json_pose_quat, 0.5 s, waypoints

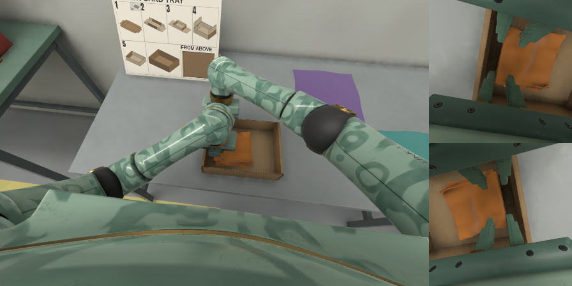R 445 30 847, -27 -1 -96, -2 100 -1, 23. L 371 32 848, 17 -1 -99, 1 -100 1, 22. Base. Head 7 63. Camera 114 8 1400, 45 5 -89, 12 -99 0
{"right": {"position": [0.445, 0.030, 0.847], "rotation": [0.134, 0.009, -0.991, 0.004], "gripper": 0.023}, "left": {"position": [0.371, 0.032, 0.848], "rotation": [0.004, 0.997, 0.006, 0.083], "gripper": 0.022}, "base": [0.000, 0.000, 0.000], "head": [0.120, 1.099]}

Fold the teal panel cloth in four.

{"right": {"position": [0.445, 0.024, 0.880], "rotation": [0.136, 0.009, -0.991, 0.004], "gripper": 0.024}, "left": {"position": [0.371, 0.027, 0.881], "rotation": [0.005, 0.997, 0.006, 0.083], "gripper": 0.025}}
